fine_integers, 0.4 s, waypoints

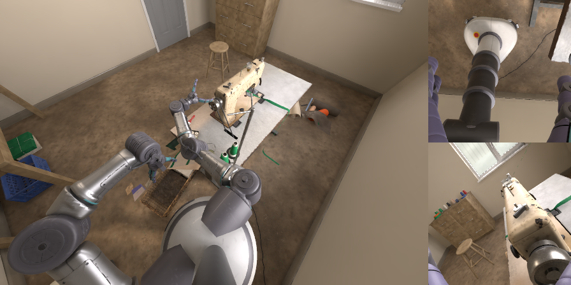R 450 -438 379, -6 -100 6, -86 2 -51, 83, tips 0 -61 90, 8 59 90, -8 59 90. L 271 -51 372, 0 0 -100, 0 -100 0, 83, tips 0 50 96, 8 -49 97, -8 -49 97. Camera 26 -49 862, 34 -36 -87, -73 -68 0
44956,-43761,37920,8183,-15501,15933,8320,0,-6051,8991,760,5946,9049,-760,5946,9049,27100,-5086,37179,-31414,5,7,8320,0,5004,9598,760,-4933,9671,-760,-4933,9671

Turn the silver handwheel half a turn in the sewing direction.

44922,-43748,28388,8186,-15501,15931,8320,0,-6011,9006,760,5938,9096,-760,5938,9096,27099,-5108,27646,-31412,0,-4,8320,0,5004,9598,760,-4933,9671,-760,-4933,9671
